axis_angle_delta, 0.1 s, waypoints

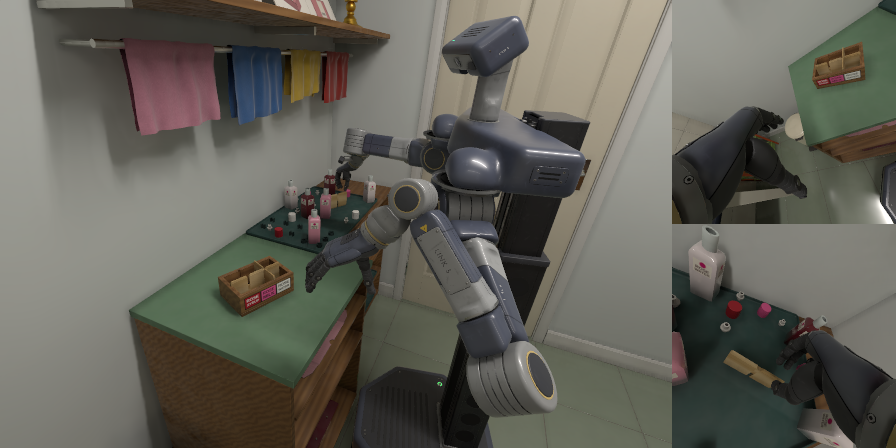R 455 -684 106, -1 0 -100, 76 -65 -1, 25, tips 15 27 125, 24 66 126, 6 67 125, -10 41 66, -22 39 60. L 293 293 265, 0 0 -100, -100 0 0, 96, tips 15 12 123, 21 -106 124, 4 -106 125, -13 -107 122, -28 -104 102. Base. Camera 217 838 678, 15 -88 -45, -98 -19 4

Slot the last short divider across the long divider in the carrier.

right position: 0.0 0.0 0.0; gripper: 2.6; thumb: 0.0 0.0 0.0; index: 0.0 0.0 0.0; middle: 0.0 0.1 0.0; ring: 0.0 0.0 0.0; little: 0.0 0.0 0.0
left position: 0.0 0.0 0.0
base: 0.0 0.1 0.0
